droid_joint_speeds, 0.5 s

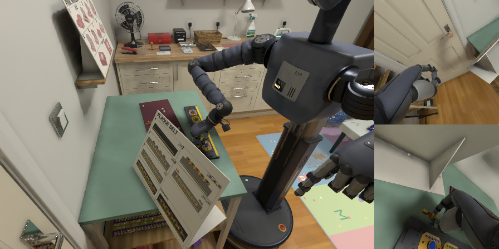R joints 63 38 -103 125 19 -91 108, 416 -118 65, 0 0 -100, 98 -22 0, 2, tips 15 34 124, 16 58 126, 7 45 64, -10 41 57, -21 41 52. L joints 69 95 -37 127 91 -83 34, 397 383 414, 0 0 -100, -100 0 0, 0, tips 33 -78 94, 28 -110 122, 5 -40 64, -10 -38 59, -22 -37 55. Torso joints 774. Base. Camera 729 474 718, -31 -72 -62, -93 37 3

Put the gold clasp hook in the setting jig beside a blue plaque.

[-0.02, 0.08, -0.05, 0.02, -0.08, 0.08, -0.04, 1.00, 0.000, 0.000, 0.000, 0.000, 0.000, 0.000, 0.000, 0.000, 0.000, 0.000, 0.002, -0.002, -0.001, 0.003, -0.002, 0.00, -0.01, 0.01, 0.01, 0.00, -0.01, 0.01, 1.00, 0.000, 0.000, 0.000, 0.000, 0.000, 0.000, 0.000, 0.000, 0.000, 0.000, 0.000, 0.000, 0.000, 0.000, 0.000, 0.000, 0.000, 0.000, 0.000]
